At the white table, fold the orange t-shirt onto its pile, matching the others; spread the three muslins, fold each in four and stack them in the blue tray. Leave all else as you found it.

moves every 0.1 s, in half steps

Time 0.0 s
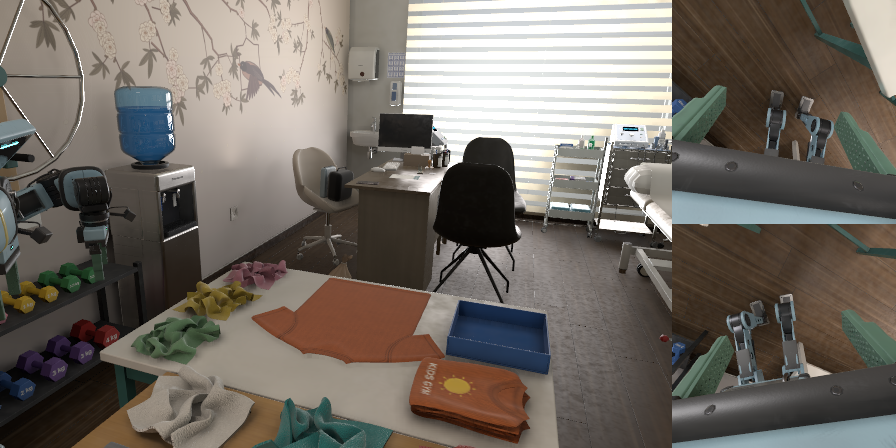C517 R341610458499600499535500406110e364572388 L344626544499600500535500406110e292582599

hold
R519492503502498493500 L503484514502496493500
R548478509508492483500 L508462533508490483500
R565468511513490478500 L509446545513486478500
R571466511513490476500 L510442547515484478500
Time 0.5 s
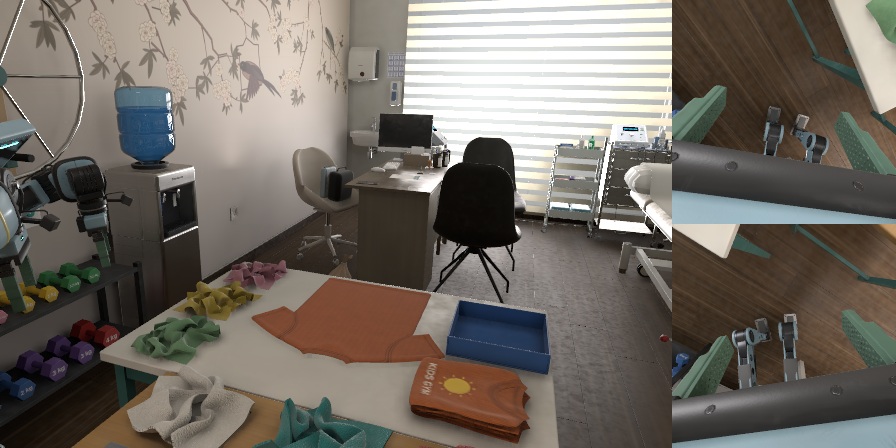C517 R352605460511599506541501409110e363573386 L346618551511599507542502409110e288579601

R571468511513490476500 L512442547513484478500
R571468513513490476500 L512442548513486476500
R571466513513490476500e495500487 L510442549515486476500e468476506
R569466512513490476500 L510442549515484478500e470474503
R569466512512490474500 L510440547513484478500
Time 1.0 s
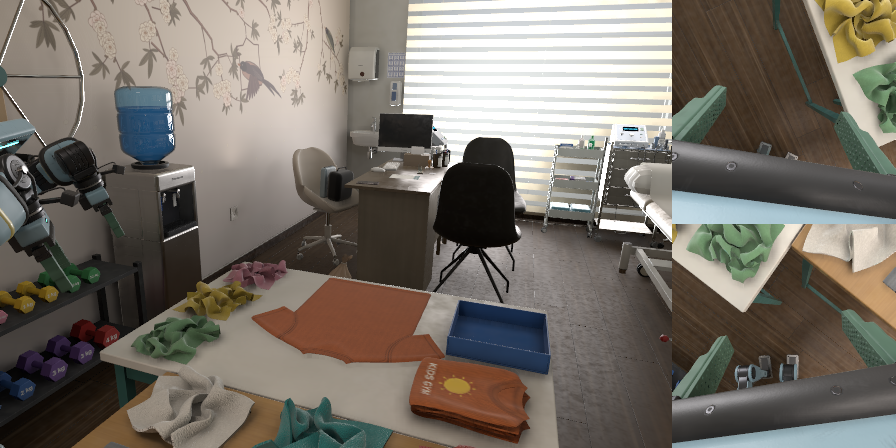C517 R371596463531593520550502413110e363574383 L349602565530593523556503417110e280572603

R569466513512490474500 L512442547513486476500
R569464513513490476500 L510440549515486476500
R567464512513490476500 L508440549515486478500
R549474508510492481500 L507456535510488483500
R523490502 L504482516
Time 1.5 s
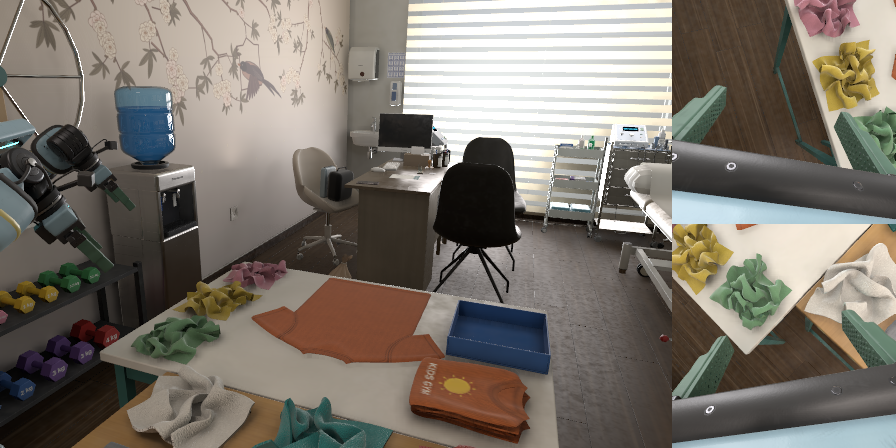C517 R387588466546583532557500418110e363577381 L351588576543583537565500424110e274569603

hold
L500500500
R498500500
hold
R500498500
R498492500 L500494500
R498482500502500500500e506500507 L500482500e511502501
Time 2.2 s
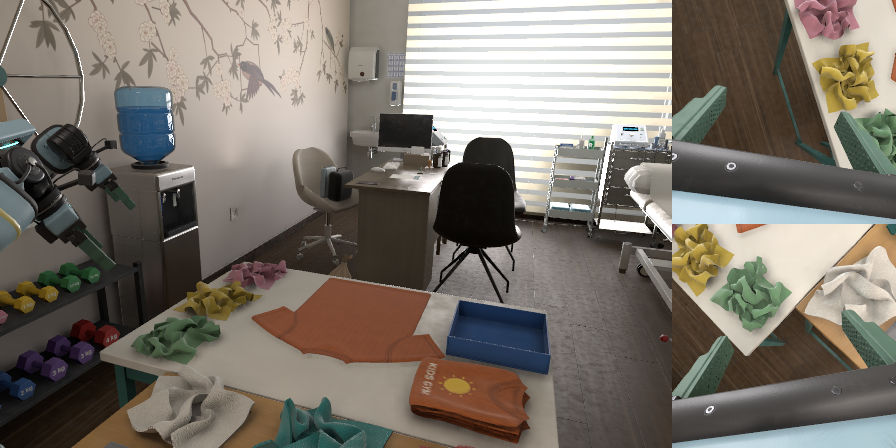C517 R387587466546583532557500418110e363576381 L351587576543583537565500424110e274569603

R498470500e511496510 L498470499e517500504
R500462500e509486512 L500462500e517490502
R500456500e507478513 L500454500e516484498
R500450500e506474515 L500450500500500498500e516480496
R500450500e503470514 L500450500e511474495
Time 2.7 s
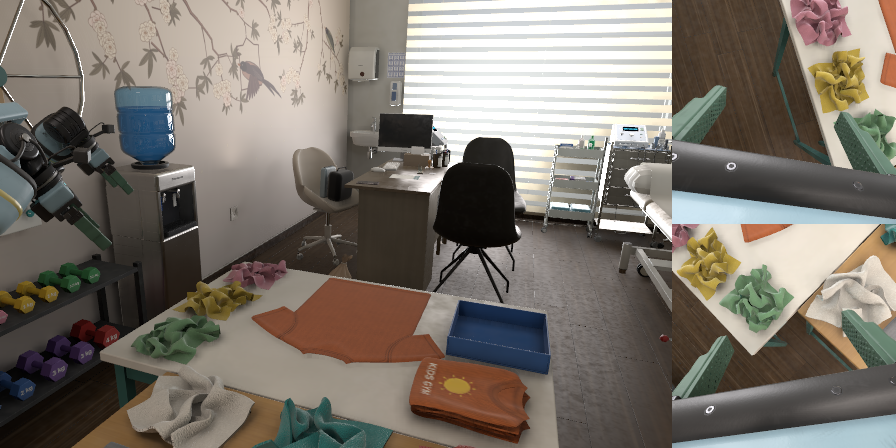C517 R387576466547582532557500418110e365572384 L351575576543582537565499424110e279566603

R500456500e502472508 L500456500e509472496
R500456498e500470508 L500456500e509470496
R500454500e500466506 L500454500e507468494
R500460500e499468504 L500458500502500500500e505470495
R500462500e499472504 L500462500e505472497
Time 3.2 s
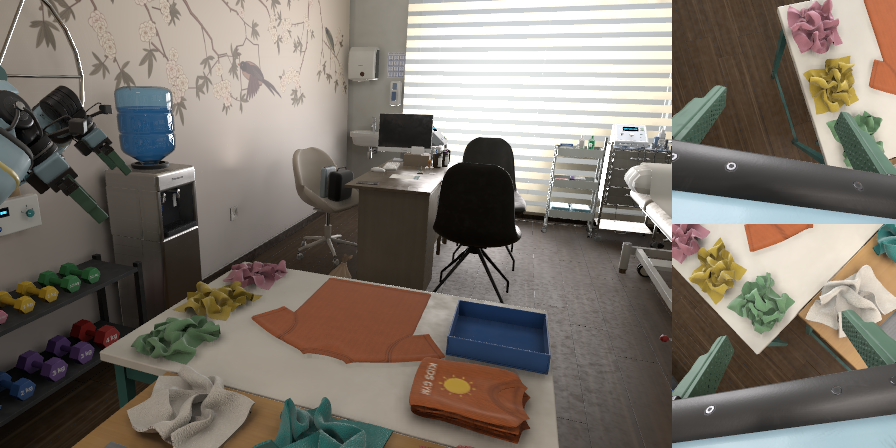C517 R387563466547582532557500418110e365563387 L351563576544582537565500424110e280558602

R500460500e499468504 L498460499e503470497
R500454500501500498500e497464505 L498454500e503464495
R498452500e497462505 L500454500e502462493
R498454500e495462505 L500454498e500462494
R500460500e495466503 L500460500e500464494
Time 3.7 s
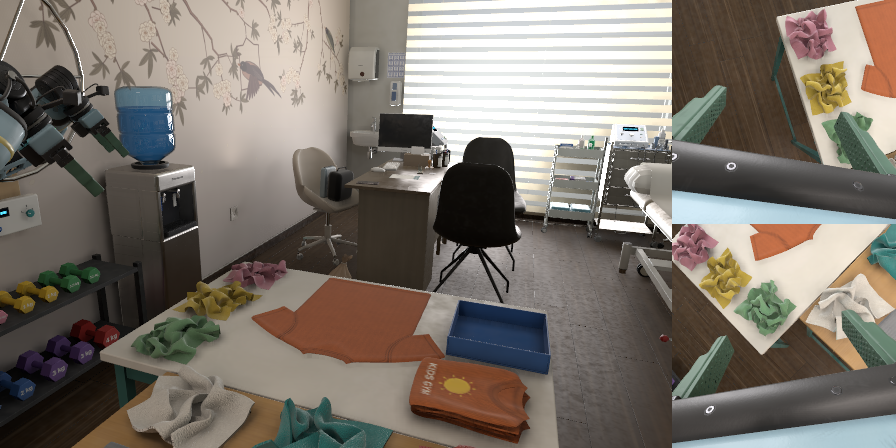C517 R387551466547582533557500418110e364553388 L351551575544582537565500424110e281548600

R500460498e495466503 L500462500e497464495
R500462500e495466503 L500462500e497466495
R500466500e495470503 L500464500e497470497
R500462500e493468504 L500462500e497466495
R502468500e493474504 L500468500e494472493
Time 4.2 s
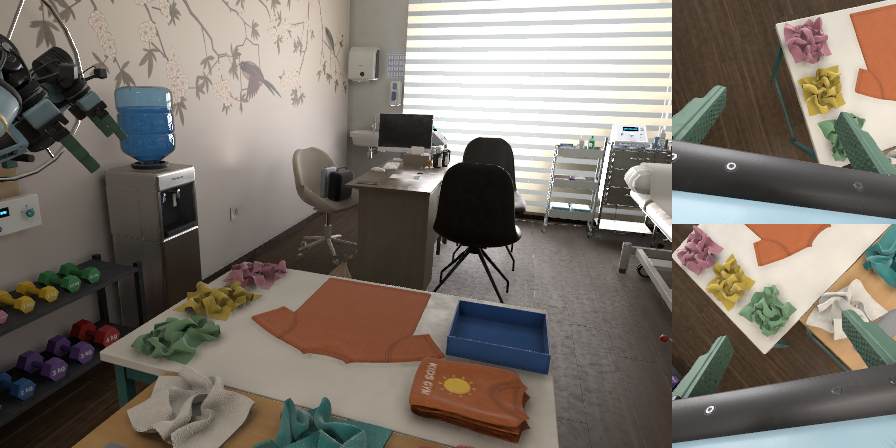C517 R387540466547582533557500418110e362544389 L351540575544582537565500424110e280538599

R502478501499500502500e491478504 L502480501e494476493
R502488501e490484502 L504488501e493480496
R505502503e497500503 L504500501499500502500
R504508501500500502500e503512505 L502508501
hold
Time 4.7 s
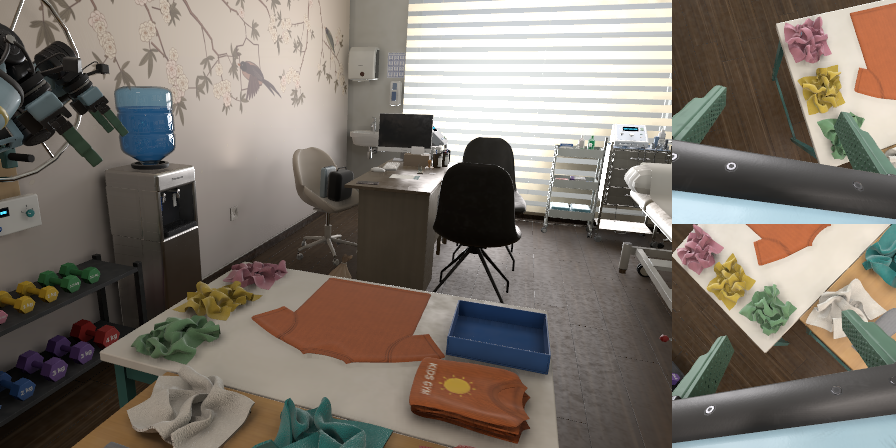C517 R388539466546583532558500418110e361543390 L351539576542583537565500424110e280535598

hold
L498494499
hold
B500501500
B502502499
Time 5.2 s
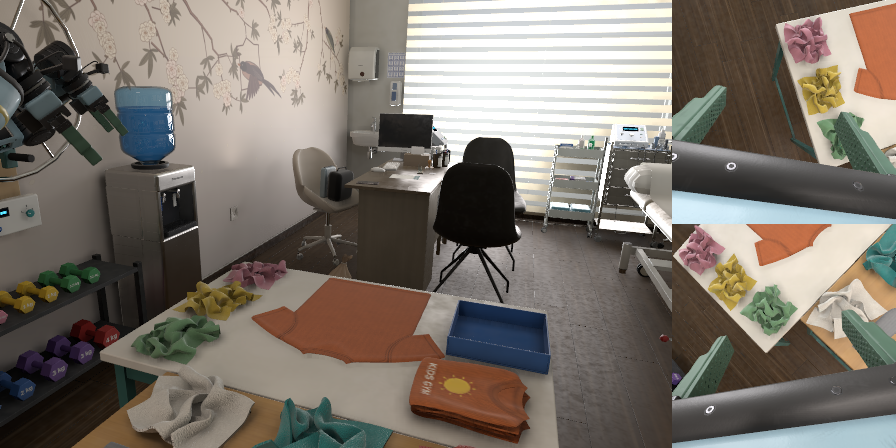C517 R388538466546583533558500418110e361542390 L351538576543583537565500424110e280535598

B503504499
B505507499
R500500502 B506509498
B507510498
B508512497
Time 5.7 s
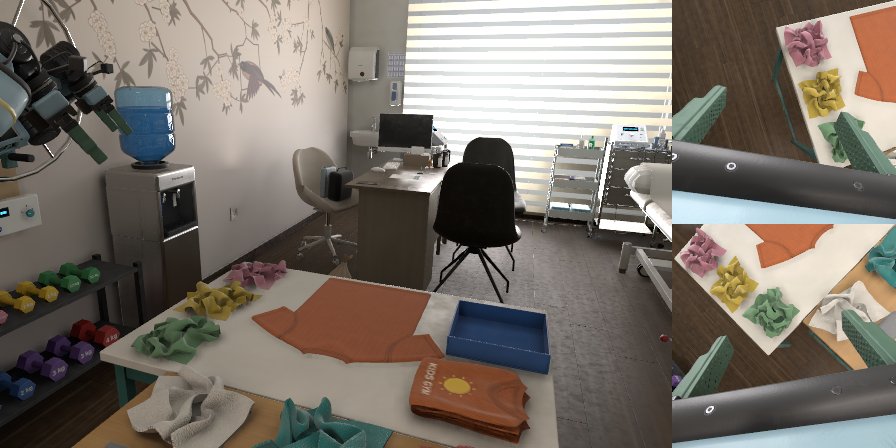C517 R389538470546583532557500418110e362542394 L353538580543583537565500424110e282535602

B510514497
B511516496
B513518496
B514520496
B515522496
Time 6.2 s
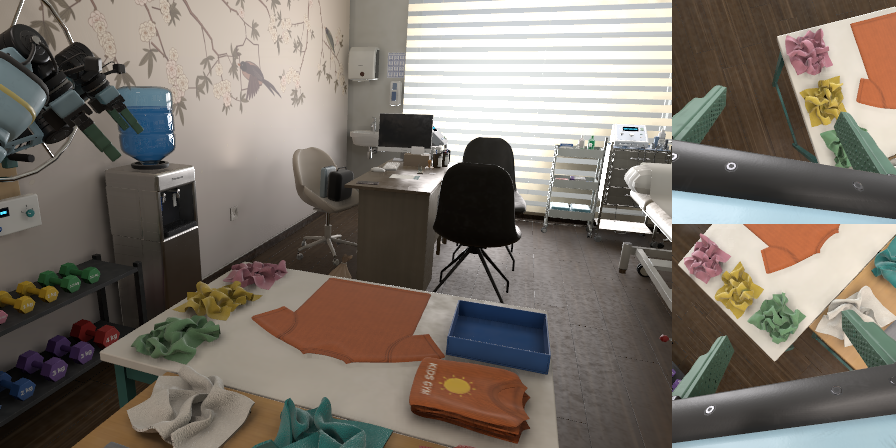C517 R392538479547583532556500417110e364542403 L358538589544582536564500423110e286535613

B516523495
B517524494
B518526494
B519528494
B520529494
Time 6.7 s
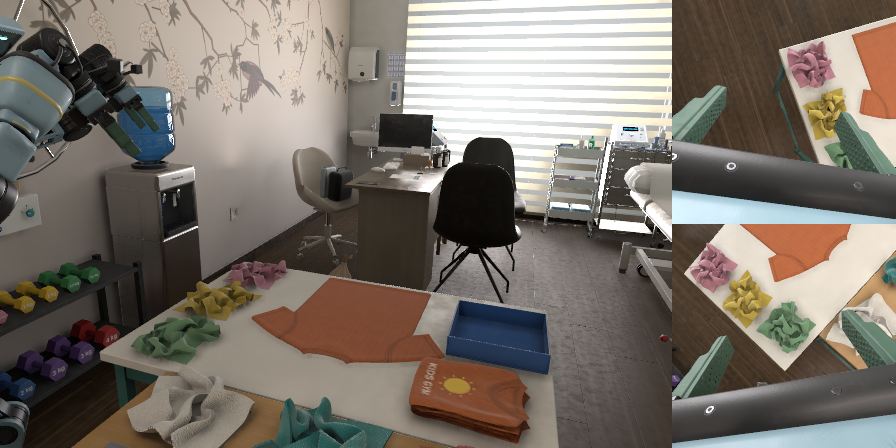C517 R396538492547582531554500416110e367542417 L364538603544582535562500422110e294535628

B521530494
B522532493
B523533492
B524534492
B525535493
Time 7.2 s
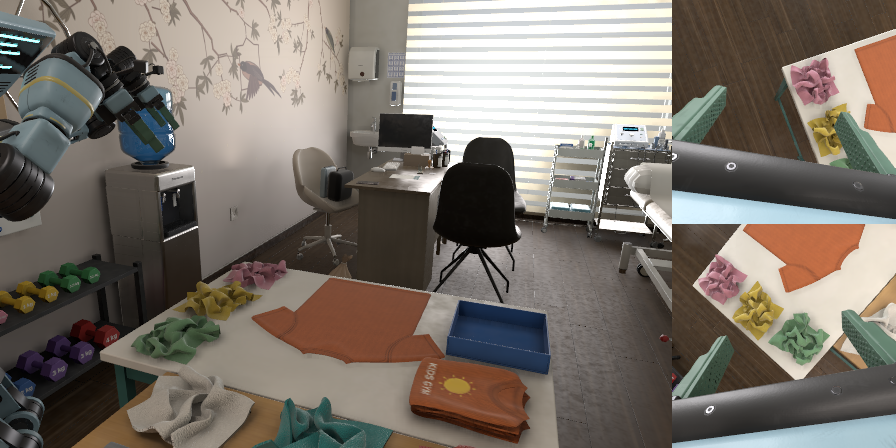C517 R402538509548582529552500414110e371542435 L373538621545582534560500420110e303535648

B525536493
B526537492
B526537491
B527538491
B527539492
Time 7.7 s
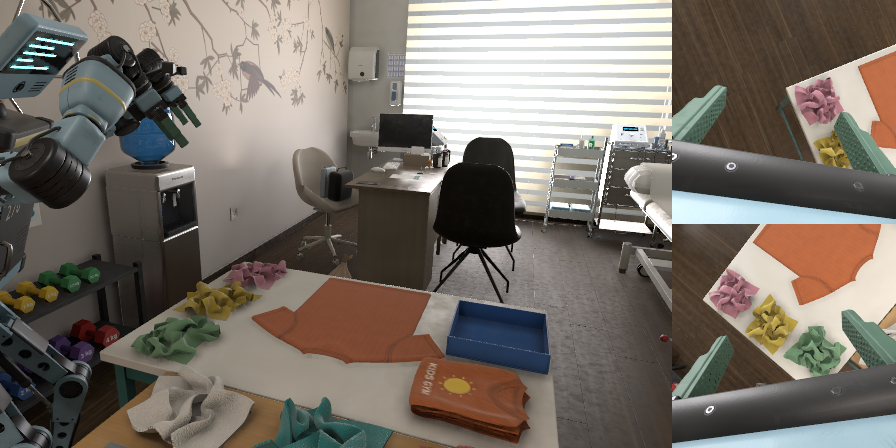C517 R410538528549582528549500413110e376542455 L384538641546582532557500418110e315535670

B527539492
B528539491
B528540491
B528540491
B528540491
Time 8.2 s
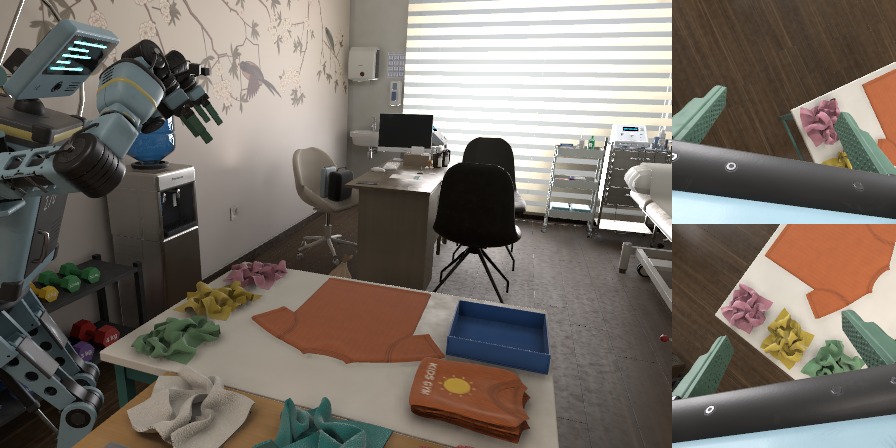C517 R418538549550583526546500411110e382542477 L397538662547582531555500416110e329535693

B528540491
B528540491
B528540492
B528540492
B527539491
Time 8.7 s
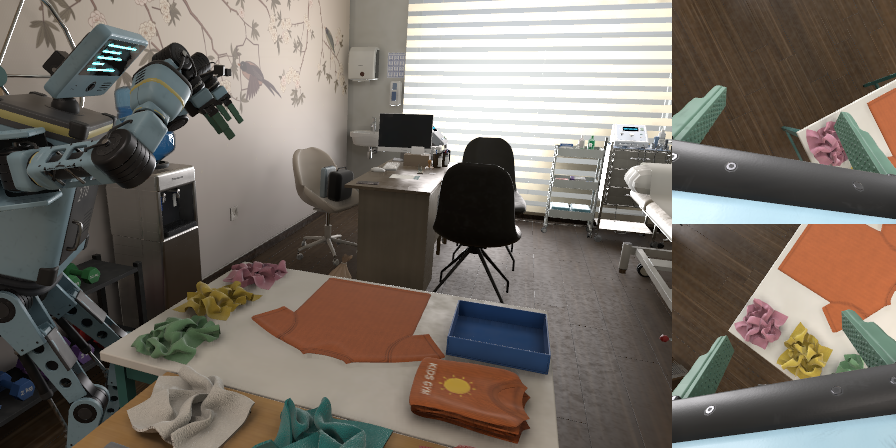C517 R428538569551583525543500410110e390542498 L410538683548582529552500415110e343535717

B527538491
B527538492
B526537492
B525536492
B525536492
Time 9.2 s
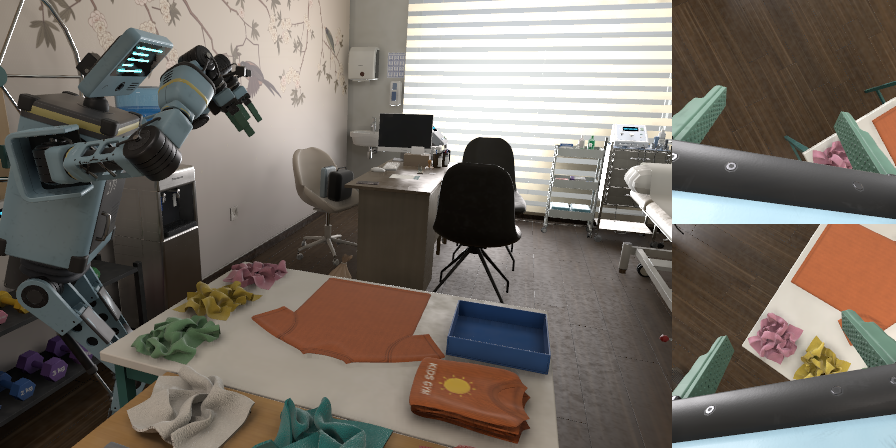C517 R438538588552583523540500408110e397542518 L424538702549583528549500413110e358535738

B524535492
B523533493
B523532493
B522531493
B521530493
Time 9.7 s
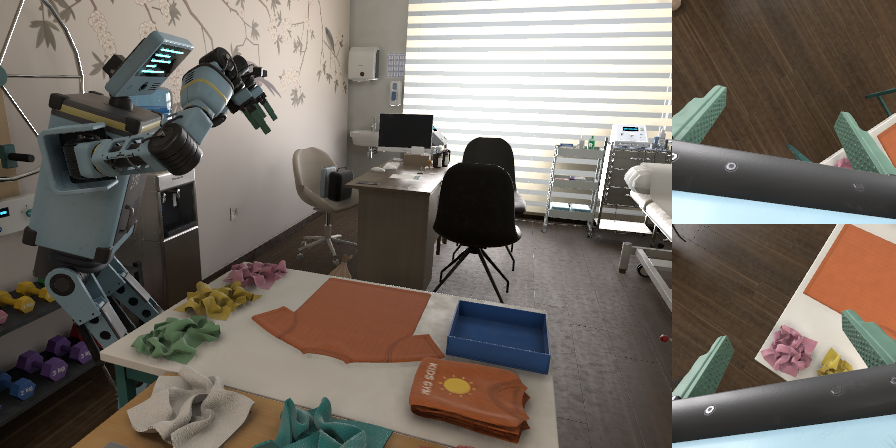C517 R447538604552583521538500407110e404542536 L436538719550582526547500412110e371535756

B520529494
B519527494
B518525495
B517524495
B515523495
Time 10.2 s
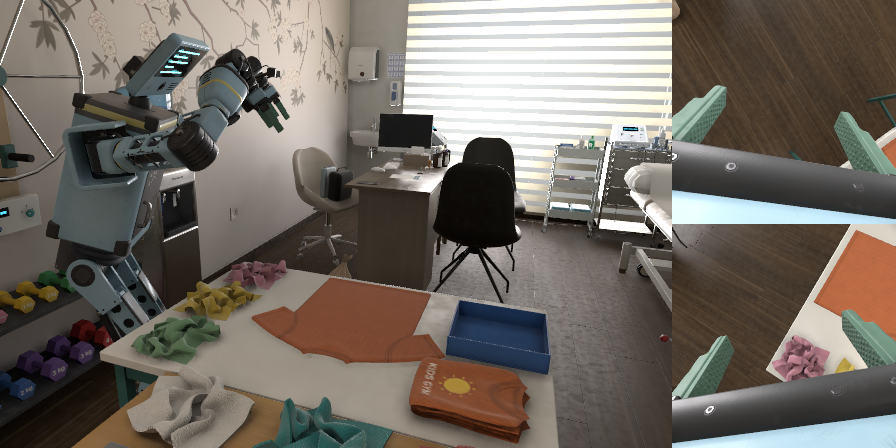C517 R454538617553583520536500407110e410542550 L446538732551582525545500411110e382535771

B514521495
B513519496
B512517496
B510515497
B509513497
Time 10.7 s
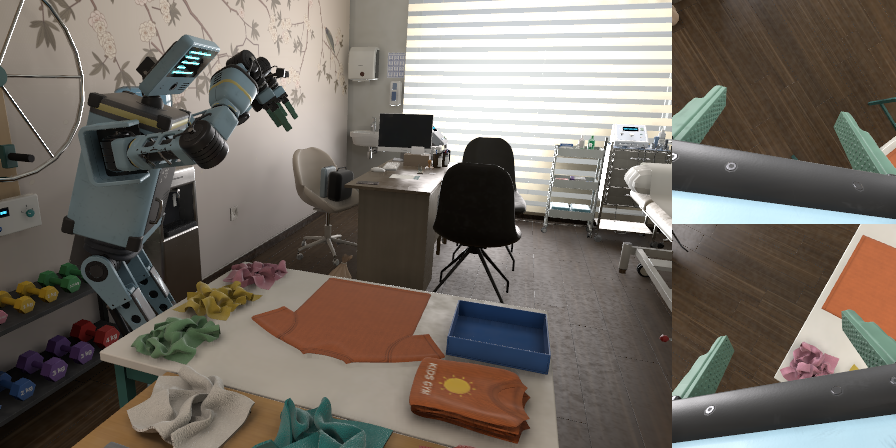C517 R460538626553583519534500406110e414542559 L453538741551583524543500410110e390535781

B508511498
B507509498
B505508498
B504506498
B503504499
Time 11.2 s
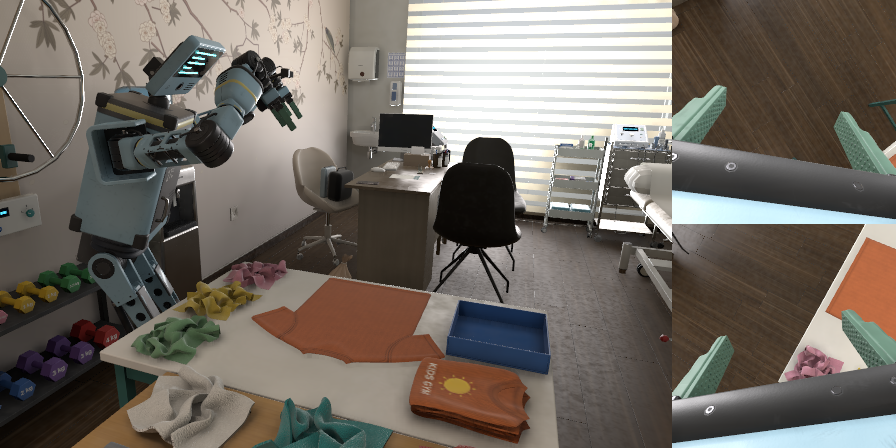C517 R462538630553583519533500406110e416542564 L457538745551583524542500409110e393535785

hold
B500501499
B501502496
B502505491
B503508487
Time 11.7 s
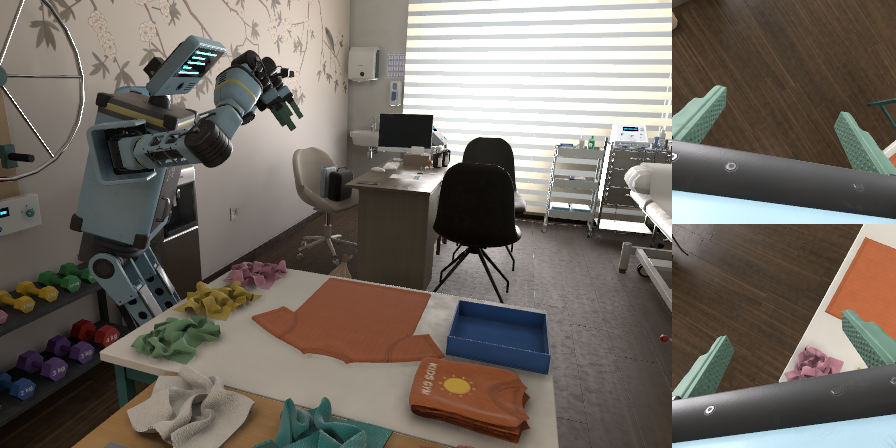C517 R462538629554582518532500405110e415542564 L458537744552582523541500409110e396535786

B505511484
B506513480
B506515476
B507517472
B508519469
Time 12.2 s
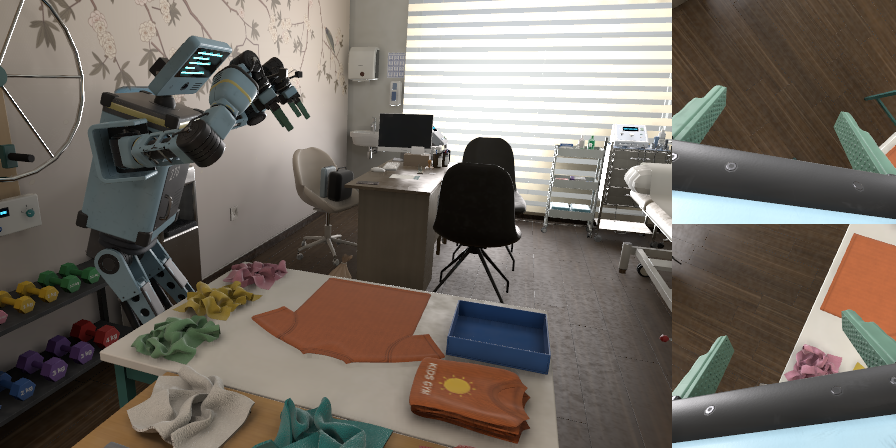C517 R461538626555582514524500403110e409542565 L467538741553582519534500406110e408535788

B510521465
B511523462
B511525459
B512526456
B513528454
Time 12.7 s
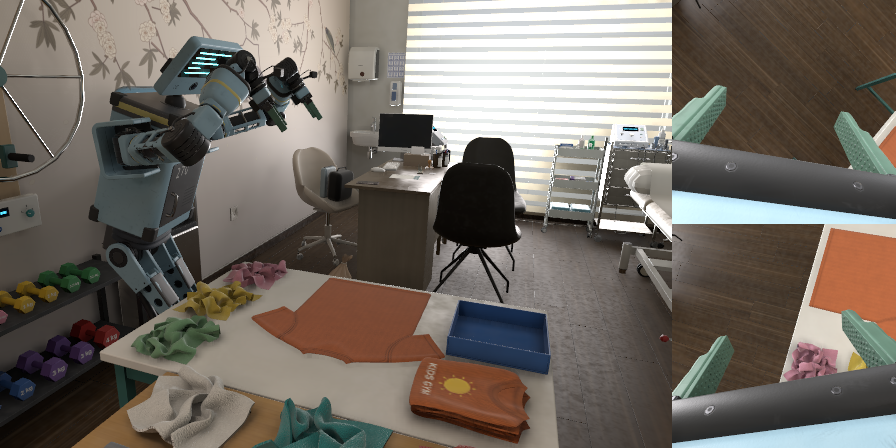C517 R459538620556582506509500400110e398542567 L481538733555583511519500402110e430535788

B514530451
B514531448
B515533446
B516534444
B516535442
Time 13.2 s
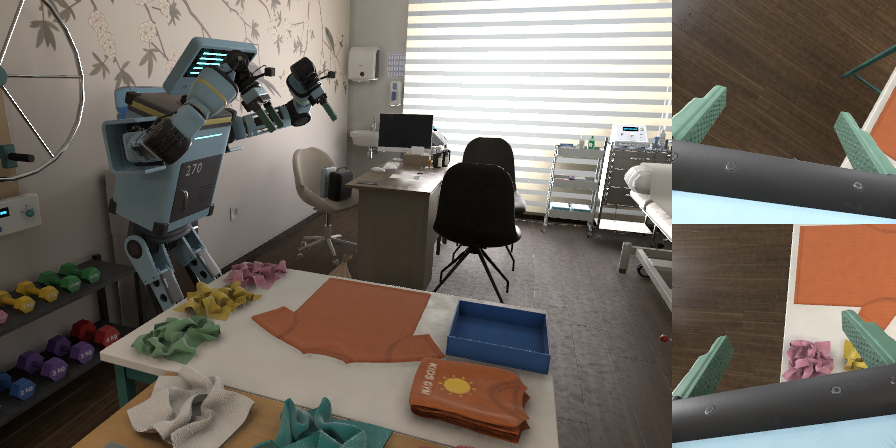C517 R454538613556582494489500401110e384542573 L499538719557582500499500400110e460535783

B517536440
B517537439
B518537438
B518538437
B518538436
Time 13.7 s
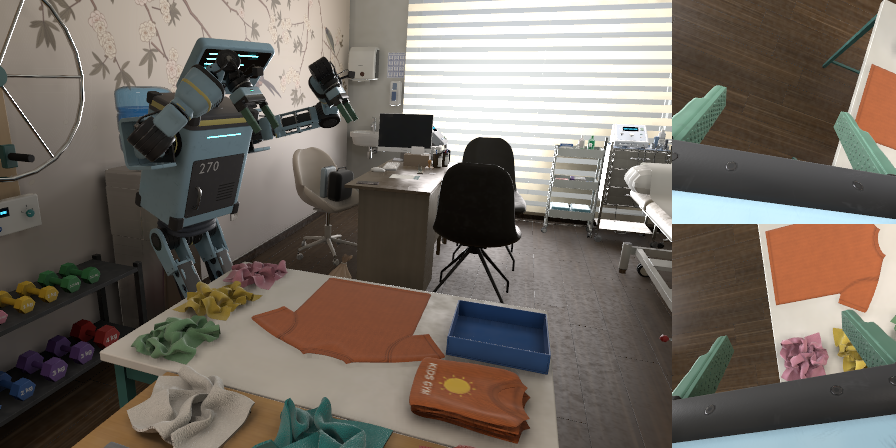C517 R447538606553582481466500406110e370542584 L515538699555583486476500403110e492535770

B518538436
B519539436
B519539436
B519539435
B518538436
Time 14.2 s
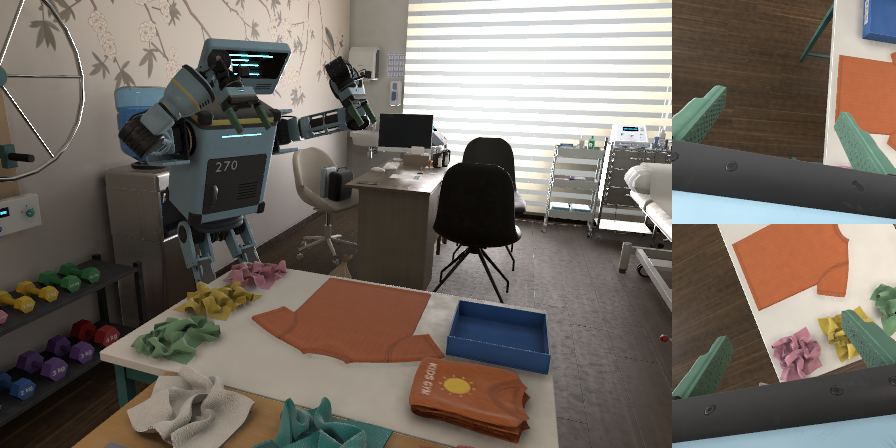C517 R438538601547582469444500417110e358542598 L527538674550583473453500412110e522535748

B518538437
B517537438
B517537439
B517536440
B517535442
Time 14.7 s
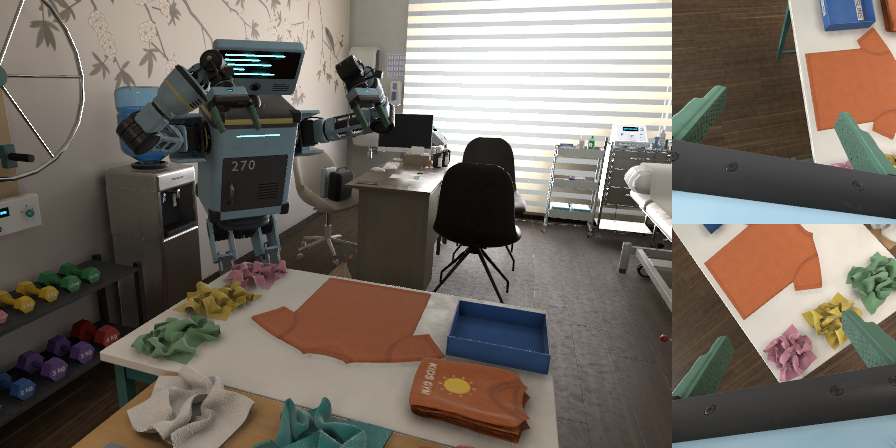C517 R428538598538582458426500432110e350542614 L532538648542583462433500425110e545535722

B516534444
B515533446
B514531448
B514529451
B513528454
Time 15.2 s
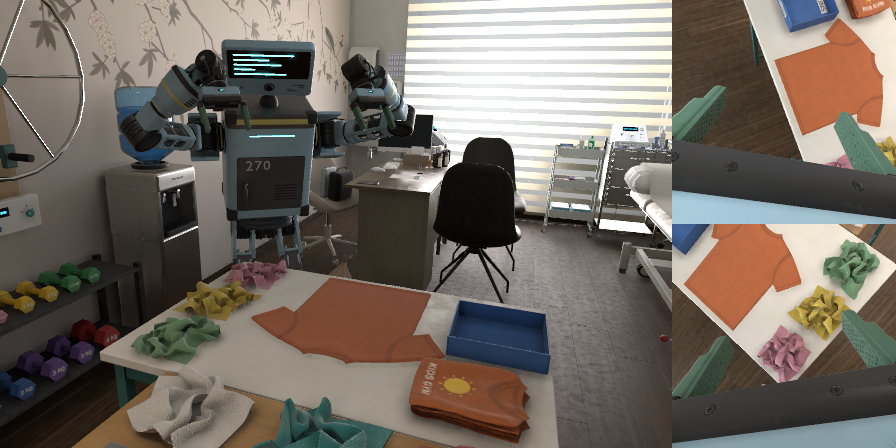C517 R420538597529582452414500449110e346542629 L532538625534583455420500440110e559535695

B512527456
B511525459
B510523462
B509521466
B508519469
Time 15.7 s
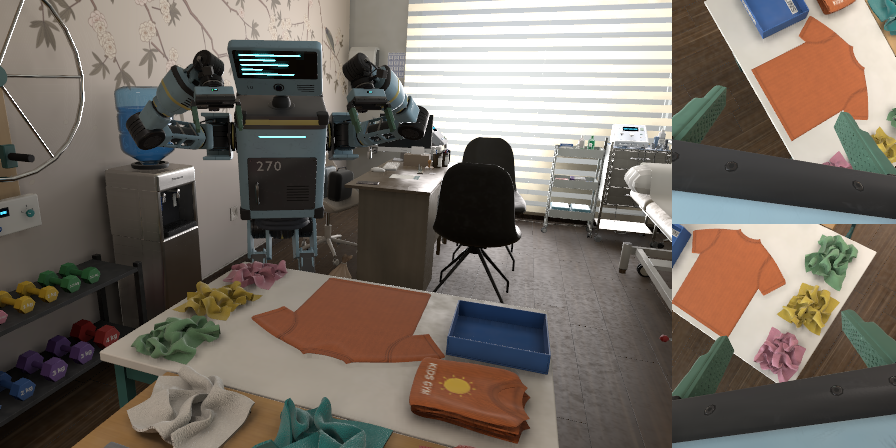C517 R414538597521582448407500462110e345542640 L528538608526583450412500453110e566535673

B507517472
B507514476
B506512480
B504510484
B503508487
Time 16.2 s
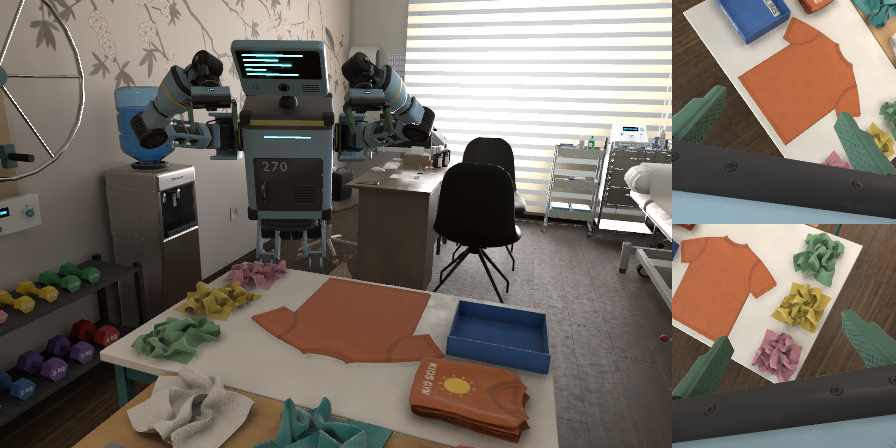C517 R410538598517583446404500471110e346542647 L525538598522583448408500461110e568535660

B502505491
B501503495
hold
B501502499
L500500500 B502505498
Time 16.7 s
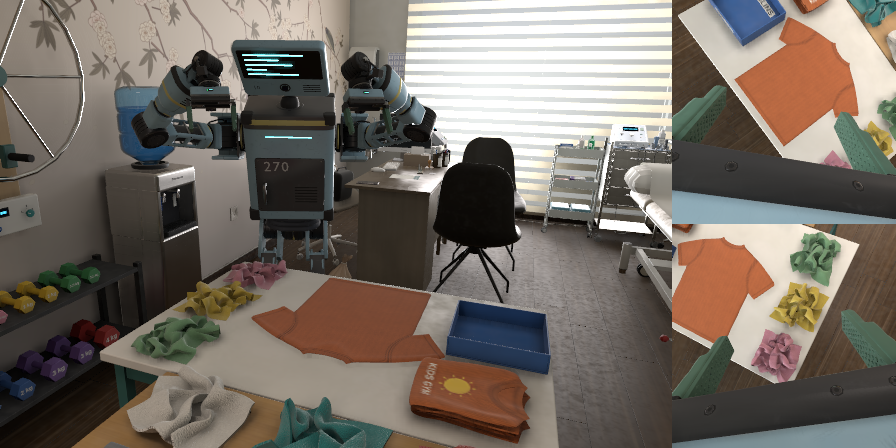C517 R409538598516582446404500472110e346542648 L524538597521582447407500463110e569535657

B503509497
B504512495
B505514494
B506517493
B508520492
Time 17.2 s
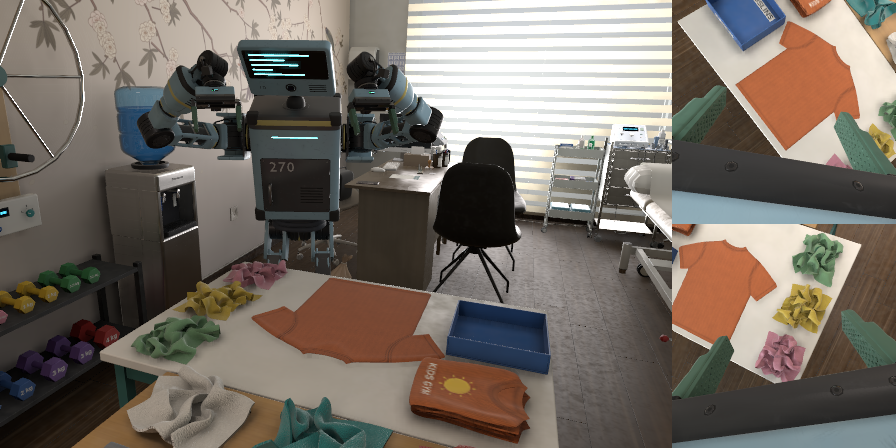C517 R413538597515582445403500474110e351542648 L528538593520582447406500465110e574535653

B509522490
B509524489
B510526488
B511528488
B511530487
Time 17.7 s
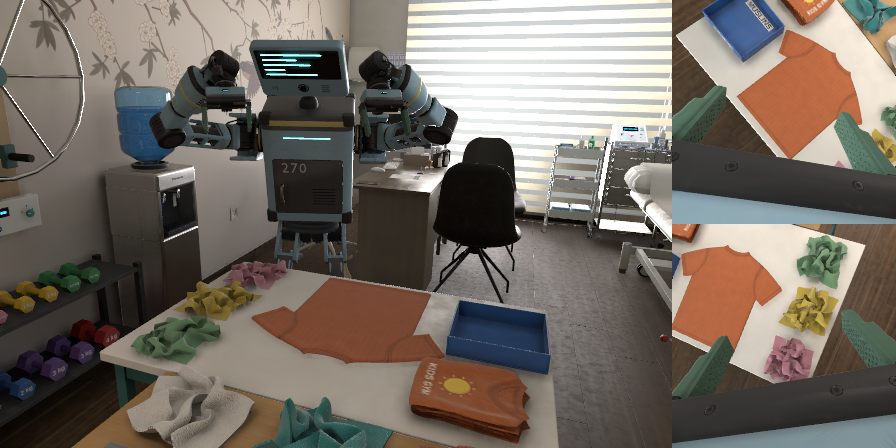C517 R421538594513582445402500478110e361542647 L536538585518582446405500469110e584535643

B512532486
B513534485
B513536485
B514537484
B515537484
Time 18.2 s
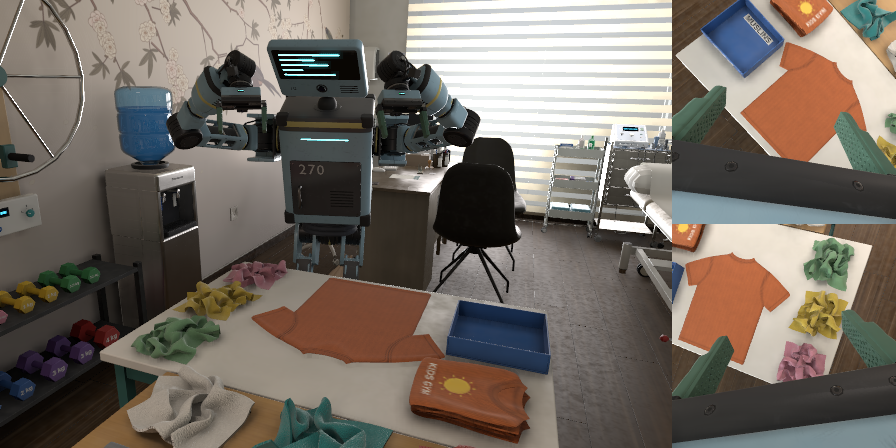C517 R433538589509582444401500484110e376542646 L547538574515582445403500474110e598535629

B515538483
B514538483
B515539483
B515539483
B515539483
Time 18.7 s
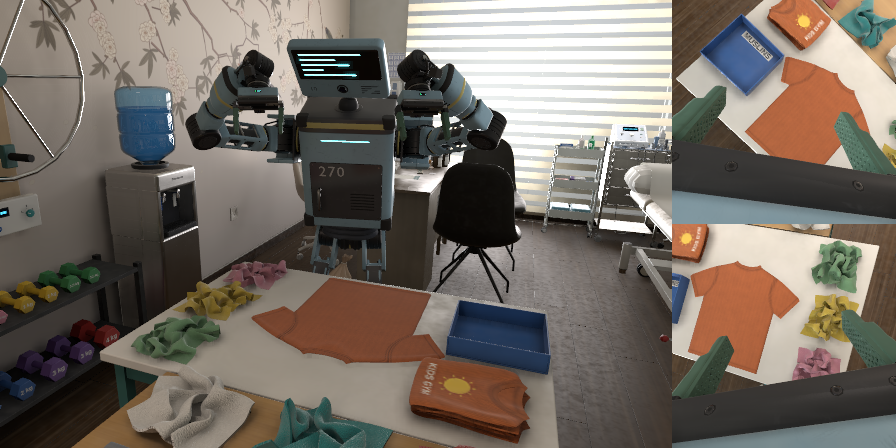C517 R445538583506582444400500490110e392542643 L558538560511582444402500481110e613535612

B515538484
B514538484
B514537484
B514536484
B514535484
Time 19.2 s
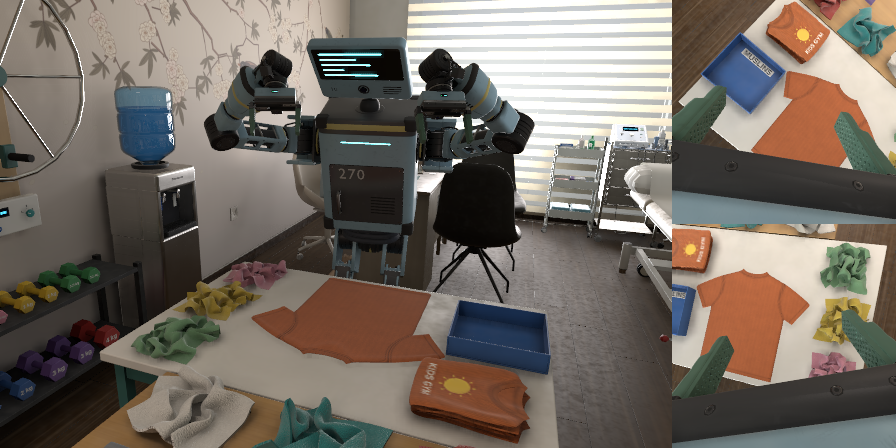C517 R457538576502582443400500497110e408542640 L569538546507582444401500487110e626535594

B513534485
B512532486
B511531487
B511529488
B510526489
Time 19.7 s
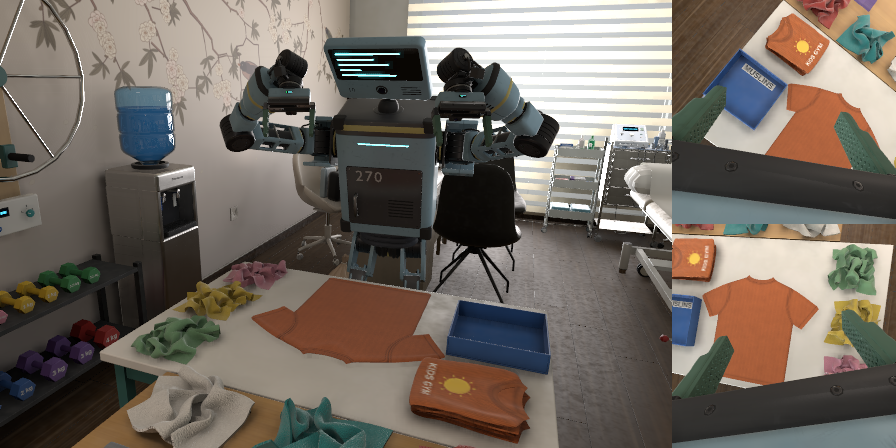C517 R467538570499582443400500502110e421542636 L576538534504582444400500492110e636535579

B509524489
B508522490
B507519492
B506516493
B505514494
